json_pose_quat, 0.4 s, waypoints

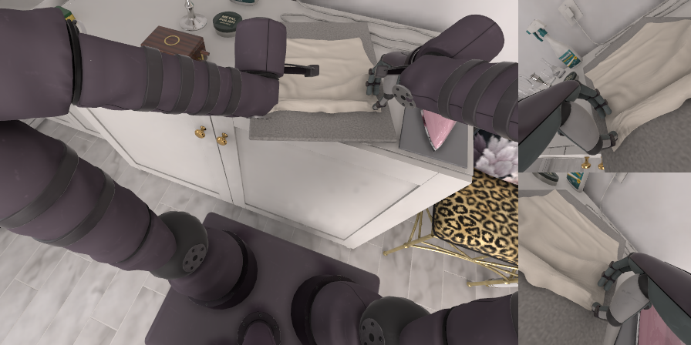R 552 -84 888, 3 1 -100, 94 34 3, 32, tips 15 22 139, 24 68 140, 6 68 140, -8 32 68, -22 31 60. L 461 167 887, 3 1 -100, -94 -34 -3, 33, tips 15 -19 139, 23 -68 140, 7 -68 140, -9 -34 67, -22 -33 61. Camera 30 23 1358, 43 17 -89, 36 -93 0
{"right": {"position": [0.552, -0.084, 0.888], "rotation": [0.009, 0.573, 0.819, 0.012], "gripper": 0.032, "thumb": [0.015, 0.022, 0.139], "index": [0.024, 0.068, 0.140], "middle": [0.006, 0.068, 0.140], "ring": [-0.008, 0.032, 0.068], "little": [-0.022, 0.031, 0.060]}, "left": {"position": [0.461, 0.167, 0.887], "rotation": [0.011, -0.818, 0.575, -0.010], "gripper": 0.033, "thumb": [0.015, -0.019, 0.139], "index": [0.023, -0.068, 0.140], "middle": [0.007, -0.068, 0.140], "ring": [-0.009, -0.034, 0.067], "little": [-0.022, -0.033, 0.061]}}

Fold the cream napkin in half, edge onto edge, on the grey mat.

{"right": {"position": [0.544, -0.086, 0.886], "rotation": [0.009, 0.574, 0.819, 0.010], "gripper": 0.047, "thumb": [0.015, 0.013, 0.140], "index": [0.024, 0.073, 0.140], "middle": [0.006, 0.071, 0.140], "ring": [-0.009, 0.032, 0.070], "little": [-0.022, 0.032, 0.062]}, "left": {"position": [0.454, 0.165, 0.885], "rotation": [0.011, -0.818, 0.576, -0.010], "gripper": 0.050, "thumb": [0.015, -0.008, 0.139], "index": [0.023, -0.072, 0.140], "middle": [0.007, -0.069, 0.140], "ring": [-0.009, -0.032, 0.070], "little": [-0.022, -0.032, 0.063]}}
